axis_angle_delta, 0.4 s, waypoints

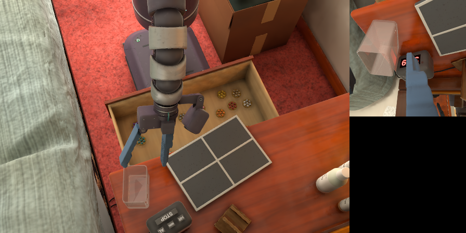R 756 -266 327, 46 -24 -86, 16 97 -19, 100. Camera 1045 -328 1364, -36 13 -92, 33 94 0

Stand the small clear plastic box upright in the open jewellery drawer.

position: 1.1 -3.8 0.7; rotation: 0.73 -0.18 -0.66 15.1
